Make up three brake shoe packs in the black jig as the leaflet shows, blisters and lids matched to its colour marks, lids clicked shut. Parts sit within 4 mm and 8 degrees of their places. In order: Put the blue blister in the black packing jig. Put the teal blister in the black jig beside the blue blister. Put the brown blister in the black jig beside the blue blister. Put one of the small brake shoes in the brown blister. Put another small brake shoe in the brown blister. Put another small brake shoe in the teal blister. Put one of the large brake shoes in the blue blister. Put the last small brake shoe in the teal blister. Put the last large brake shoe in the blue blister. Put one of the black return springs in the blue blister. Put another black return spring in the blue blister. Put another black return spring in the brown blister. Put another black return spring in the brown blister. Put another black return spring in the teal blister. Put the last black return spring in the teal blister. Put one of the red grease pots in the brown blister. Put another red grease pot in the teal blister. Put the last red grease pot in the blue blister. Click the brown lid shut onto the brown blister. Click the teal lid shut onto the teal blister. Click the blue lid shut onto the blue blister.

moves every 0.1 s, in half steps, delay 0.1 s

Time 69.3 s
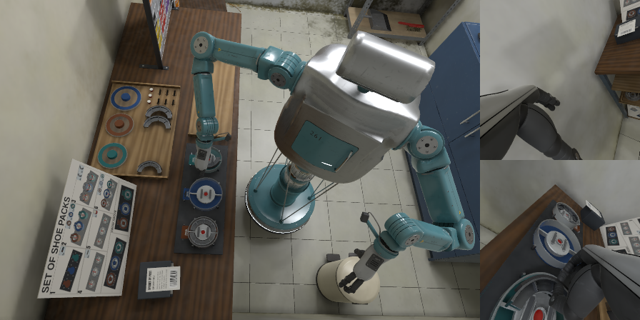C565 R490783369503599510471510405000t517537606i519554608m506544563e490693449 L607726264500600500553500585096t515512623i521394624m504394625e687709288

R498502494476502501500
R500506503471502502500
R503506508474498500500
hold
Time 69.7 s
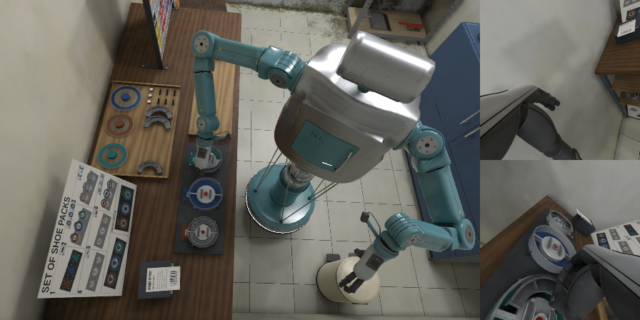C565 R489784368502600491470492405000t517537606i519554608m506544563e491692451 L607726264500600500553500585096t515512623i521394624m504394625e687709288

R501502502496500501500
hold
hold
hold
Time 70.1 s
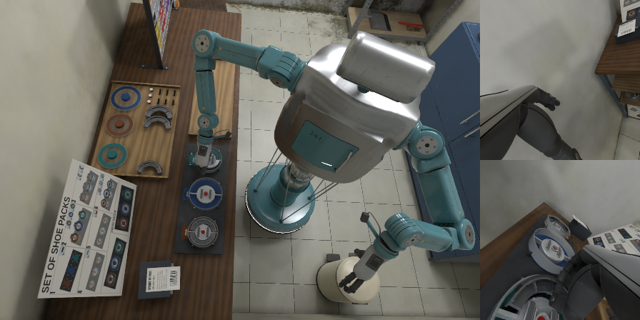C565 R490784368502599487470488405000t517537606i519554608m506544563e492692452 L607726264500600500553500585096t515512623i521394624m504394625e687709288

Rt502508496i502492495
Rt500502499i500498499
Rt500499500i500501500
Rt499498500i499502500
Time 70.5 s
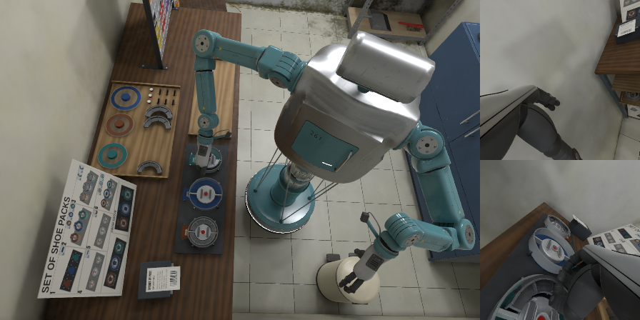C565 R490784368502599487470488405000t517536606i519554608m506544563e492692452 L607726264500600500553500585096t515512623i521394624m504394625e687709288

Rt500498500i500503500
Rt500497501i499503500
Rt500496500i499507500m500499503
Rt500498500m500500506
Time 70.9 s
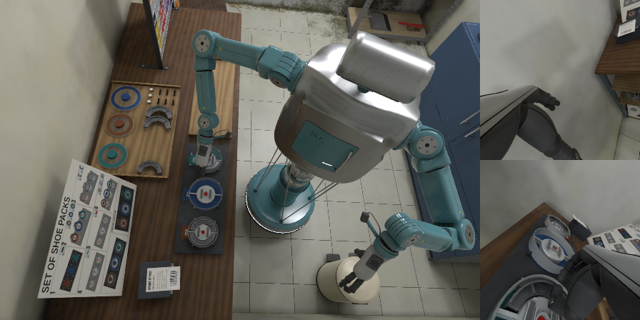C565 R490784368502599487470488405003t517533607i519557608m506544563e492692452 L607726264500600500553500585096t515512623i521394624m504394625e687709288

Rm500498507
Ri500501500m500500506
Rt501500500m500500505
Rm500501504
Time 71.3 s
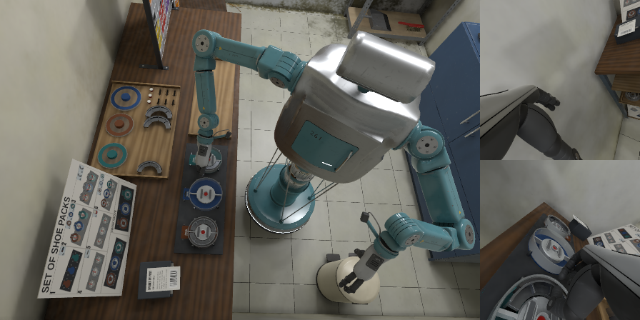C565 R490784368502599487470488405006t517532606i518563608m506543571e492692452 L607726264500600500553500585096t515512623i521394624m504394625e687709288

hold
hold
R498484501
R497466502500502500500t500499500i500501499
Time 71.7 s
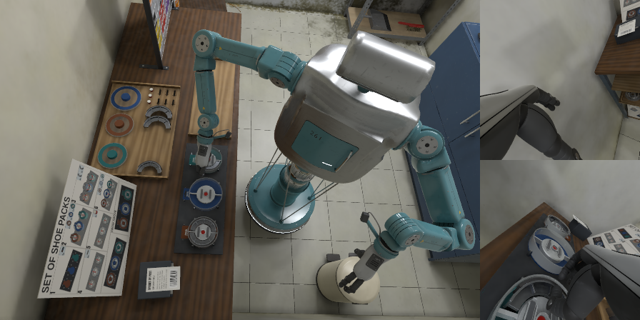C565 R489783368502599487470488405006t518532606i518562608m506544574e491691452 L607726264500600500553500585096t515512623i521394624m504394625e687709288

R493452511502510499500
R487446523502520499500
R479456537502540499500
R467474552502562499500
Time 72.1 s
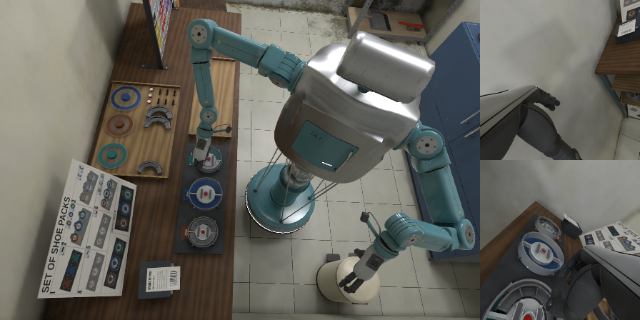C565 R487774371500599488460489409008t518531606i518563607m506544574e488677448 L607726264500600500553500585096t515512623i521394624m504394625e687709288

R460486562502576499500
R458490566504578499500
R458492569504578499500
R456494570504578499500
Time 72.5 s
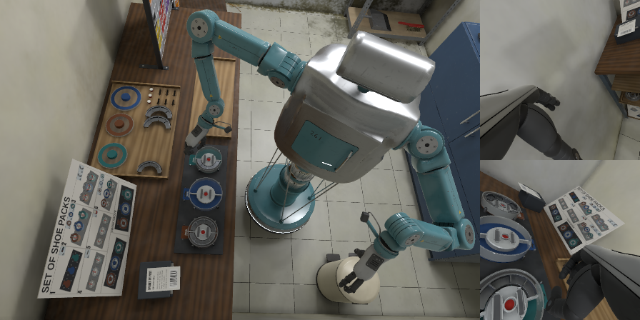C565 R478770385495599490418491443008t518531606i518563607m506544574e488668446 L607726264500600500553500585096t515512623i521394624m504394625e687709288

R456496570503578498500
R455498572503578498500e500498497
R455500572505580496500e499498498
R456500570505580496500
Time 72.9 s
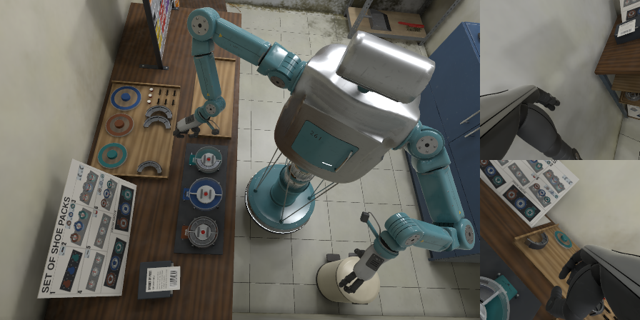C565 R468769400493600496400493497008t518531606i518563607m506544574e489666447 L607726264500600500553500585096t515512623i521394624m504394625e687709288

R455500569502578496500
R456504570499578496500
R456506570500578497500
R455508572502578496500
